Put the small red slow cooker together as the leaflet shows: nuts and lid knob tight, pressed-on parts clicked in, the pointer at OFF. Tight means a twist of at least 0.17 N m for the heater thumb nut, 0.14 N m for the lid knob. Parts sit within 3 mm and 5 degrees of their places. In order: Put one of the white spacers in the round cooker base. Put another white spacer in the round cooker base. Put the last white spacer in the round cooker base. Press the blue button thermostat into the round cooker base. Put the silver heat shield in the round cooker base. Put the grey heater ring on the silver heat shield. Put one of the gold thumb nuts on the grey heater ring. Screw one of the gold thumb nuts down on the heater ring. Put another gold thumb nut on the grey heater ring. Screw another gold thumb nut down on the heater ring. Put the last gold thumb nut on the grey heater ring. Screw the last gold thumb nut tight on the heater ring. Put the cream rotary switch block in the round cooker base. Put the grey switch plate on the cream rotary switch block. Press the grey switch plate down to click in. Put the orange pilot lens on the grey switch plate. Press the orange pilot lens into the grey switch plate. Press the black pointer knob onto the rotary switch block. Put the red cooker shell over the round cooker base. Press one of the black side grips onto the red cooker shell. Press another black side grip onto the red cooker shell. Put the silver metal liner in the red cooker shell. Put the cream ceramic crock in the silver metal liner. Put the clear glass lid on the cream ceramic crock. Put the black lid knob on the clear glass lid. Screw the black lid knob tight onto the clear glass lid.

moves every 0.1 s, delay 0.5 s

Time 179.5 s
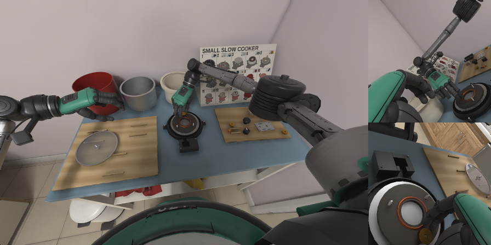C552 R502615359500600501435500424029t515525624i523568626m507569625r490541566l479539559e558551311 L442580323551582528428558462046t515484625i524423625m506423625r490460566l479461560e396586226 E491548

R500500502t500504500i500495500m499495500
R500500502500501500500i500494500m500495500
Rt500503500i500497500m500495500
R500500500501502500500t500503500i500499499m500495500
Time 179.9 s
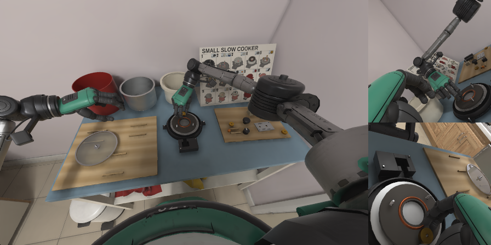C552 R502615359500600501435501424029t515525624i523568626m507569625r490541566l479539559e558551311 L442580323551582528428558461046t515484625i524423625m506423625r490460566l479461560e396586226 E491548

R501500500501503500500t500503500m500501500
R501500500500505500500t501504499i500494499m500498499
R501500500500510500500t501509497i499491498m500495497r500500497l500501498e513499501
R501500500500527500500m500493497l501500497
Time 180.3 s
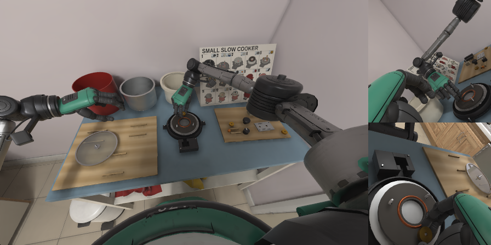C552 R502615359500600501434501425021t515529624i524565626m506564625r490541566l479539559e556551311 L442580323551582528428558462046t515484625i524423625m506423625r490460566l479461560e396586227 E491548

R501501500501545500500t502509498r500500497l501501497e556500490
R502500499501553501500t503511497i498492497r500500497l501501498
R502500499501554501500t503513497i498491498r500500497l500500498
R502501498501548501500t503514496m500495498r500500497l500500498e538487488
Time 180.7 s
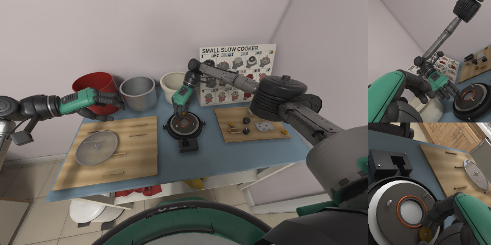C552 R502615359501600501428501431018t514530624i524564626m506563625r490541565l479539559e561551311 L442580323551582528428558462046t515484625i524423625m506423625r490460566l479461560e396586226 E491548

R501500498501541501500i498490497r500500497l500500498
R500501498500537501500t504513496l500501498
R500501497500536501500m499494498r500501497l500501498
R500501497500536501500e506499497
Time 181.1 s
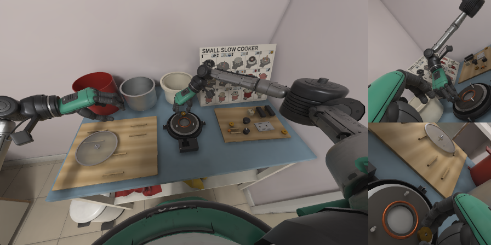C552 R502615359502600501400502495017t514531624i524563625m506562624r490541561l479540555e583550306 L442580323551582528428558462046t515484625i524423625m506423625r490460566l479461560e396586226 E491548

R500501497501536500500
R499501497501540500500r499501499l500501499
R499500498501545500500
R498500498501550500500e477513508
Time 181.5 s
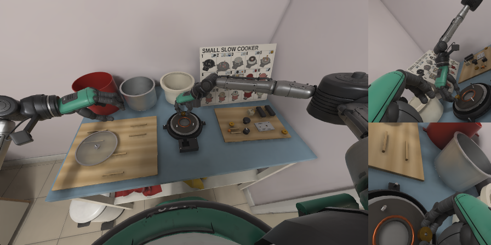C552 R502615359501600501414501551017t513531623i524563626m506562624r490541558l479541553e591544304 L442580323551581528428558461046t515484625i524423625m506423625r490460566l479461560e396586226 E491548

R498500498501553500500
R498500498501555500500
R497500499501555500500e453514511
R497500499501555500500
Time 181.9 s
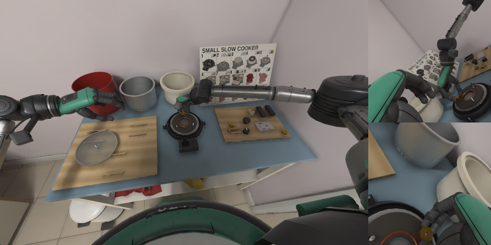C552 R502615359500600501457500590017t513531623i524564626m506562625r490542556l478542551e589548303 L442580323551582528428558461046t515484625i524423625m506423625r490460566l479461560e396586226 E491548

R497499499500555499500
R497499499500555499500e446510502
R497500499500555500500e448495503
R497499499500541500500e462489503
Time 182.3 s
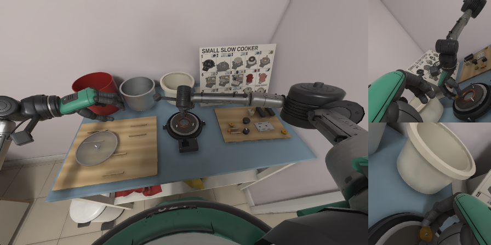C552 R502616358500600501535499594017t514531623i524563626m506562625r490542556l478542551e574555308 L442580323551582528428558461046t515484625i524423625m506423625r490460566l479461560e396586226 E491548

R497499499500519499500
Rt505513497r500501499
hold
R499499499500500500500t505512497
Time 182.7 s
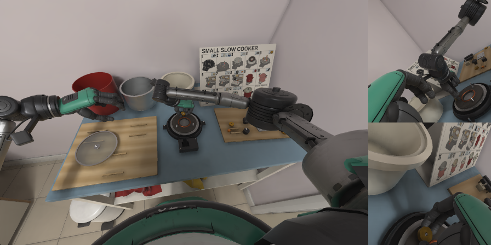C552 R502616358500600502592500539017t514531623i524563626m505562625r490542556l478542551e553557309 L442580323551582528428558461046t515484625i524423625m506423625r490460566l479461560e396586226 E491548

R498499500t502506498i499495499m500498499
R498499502500499500500t499500500i500499500m500501500r500499500
R498498502500498500500t499499500i500501500m500501500
R499499501500497500500t500498500i500501500m500501500
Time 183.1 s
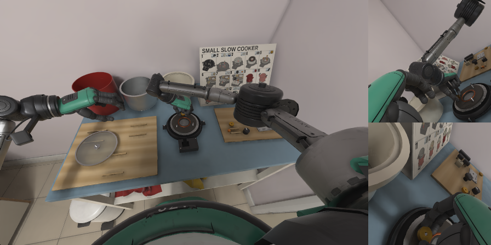C552 R501615358501600502597499523017t515531624i524564626m506562625r490543556l478542551e548556310 L442580323551582528428558462046t515484625i524423625m506423625r490460566l479461560e396586226 E491548

R499499501500483500500t500498500i500502500m500501500
R500499501500462500500t500497500i500503500m500503500e532489505
R501499500500449500500i500502499m500502499
R502500498499445499500
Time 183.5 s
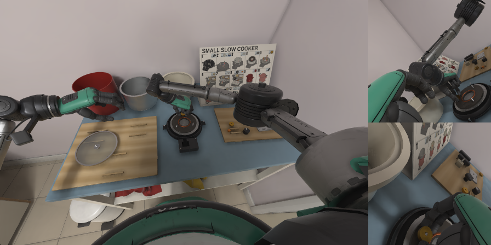C552 R501615358501600502597499524020t514530624i524566626m505564625r490542556l478542551e548556310 L442580323551582528428558462046t515484625i524423625m506423625r490460566l479461560e396586227 E491548

R502500498499445499500i500501500m500501500r500500502l500499501
R501500500499445500500t501499500i500501500r500499506l501498503e549485493
R501500500499444500500t501498500m501501500r500499504l501498506
R502499500499444500500r500499503l500500504e541485488
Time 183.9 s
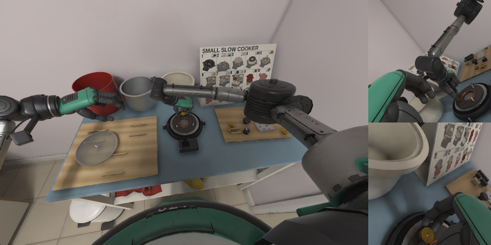C552 R501615359500600502575498566025t514527624i524568626m505567625r490542556l478542551e560552311 L442580323551581528428558462046t515484625i524423625m506423625r490460566l479461560e396586226 E491548

R502499500499447500500m501501500r500500502l500500503
R501500500499452501500r500500502l500500502e522485492
R501500501499456501500r500500502
R501499502499462501500t500500501r500500502l500500501e505484499
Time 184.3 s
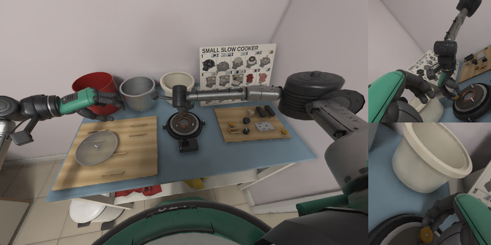C552 R502615358501600501502499600027t514526624i524569625m505568625r490541560l479540554e580546308 L442580323551581528428558461046t515484625i524423625m506423625r490460566l479461560e396586226 E491548

R501499503499466501500r500500502l500500501
R501499503500468501500r500500502
R500499502500468501500r500500502
R500499502499466500500l501499501e491526501
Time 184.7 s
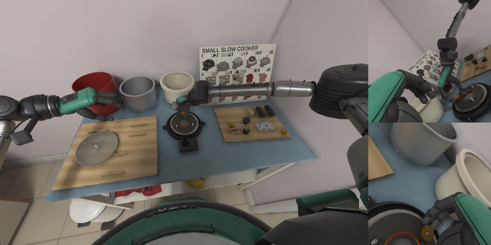C552 R502615358502600501434501575029t515525624i524569625m506569625r490540563l478540558e590540305 L442580323551582528428558461046t515484625i524423625m506423625r490460566l479461560e396586227 E491548

R499499502499464500500e486533501
R500500501499460500500
R500500501500452500500
R499499501500446500500
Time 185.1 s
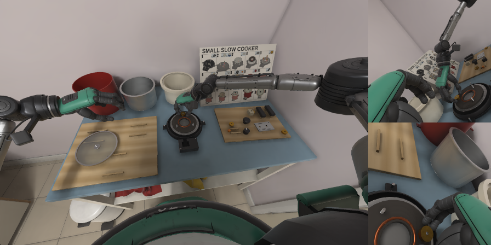C552 R502615359501600501406501535029t515525625i524569625m506569625r490540565l478540559e589540305 L442580323551582528428558462046t515484625i524423625m506423625r490460566l479461560e396586226 E491548

R498501500499444500500
R498500500499456499500
R499499500500478499500
hold
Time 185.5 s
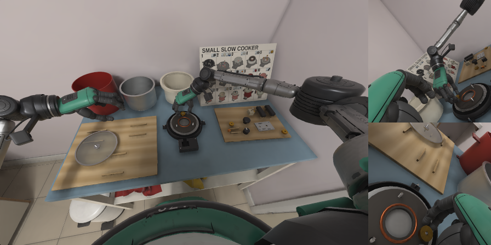C552 R502615359501600501403501475029t515525625i524569625m506569625r490540566l479539560e578550308 L442580323551582528428558461046t515484625i524423625m506423625r490460566l479461560e396586226 E491548

hold
hold
hold
Rt500504499i500497500m500498500
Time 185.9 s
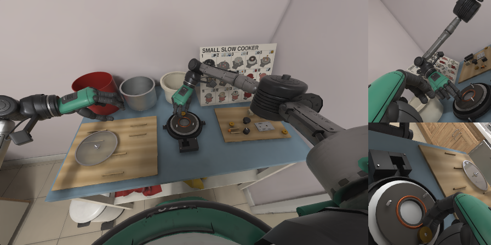C552 R502615359499600500435500424029t515525625i524569625m506569625r490540566l479539560e557551311 L442580323551582528428558461046t515484625i524423625m506423625r490460566l479461560e396586226 E491548

R501499500t500506499i500495500m500496500
R501499500500501500500t500506500i500495500
Ri500495500m500496500
R500500500500502500500t500503500i499500500m500496500
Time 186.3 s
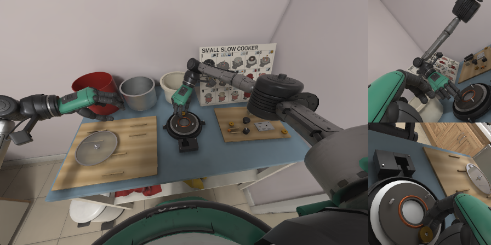C552 R502615359500600501435501424029t515525625i524569625m506569625r490540566l479539560e556551311 L442580323551582528428558462046t515484625i524423625m506423625r490460566l479461560e396586226 E491548

R500500500500503499500i499498499m500499500
R501500500500505500500t501509497i499495498m500497498r500500498l500500498
R501500500500510500500t502510497i499493498m499496498r500500497
R501500500501527500500l501500497e537500495
